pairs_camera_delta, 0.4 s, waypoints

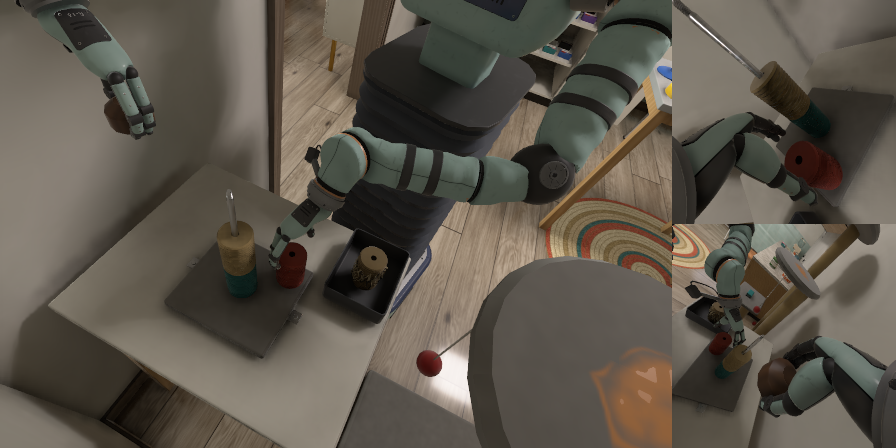R -252 -133 425, -15 60 79, 71 62 -33, 45, tips 13 10 104, 18 68 105, 3 67 106. L -78 42 635, -14 59 79, 67 -53 52, 79, tips 13 7 104, 18 -85 106, 4 -85 105. Base. Camera 672, 15 -59 -79

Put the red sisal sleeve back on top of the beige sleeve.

R: position x=+0 y=+0 z=+0 grip=-15 thumb thumb_x=+1 thumb_y=+14 thumb_z=-2 index index_x=-1 index_y=-9 index_z=-1 middle middle_x=+1 middle_y=-4 middle_z=+0 | L: position x=-3 y=+7 z=+9 rotation rx=+0.1 ry=+0.0 rz=+0.0 grip=-7 thumb thumb_x=+0 thumb_y=-5 thumb_z=+0 index index_x=+0 index_y=+5 index_z=+0 middle middle_x=-1 middle_y=+6 middle_z=+0 | base forward=+0 left=+0 turn_left=+0.0
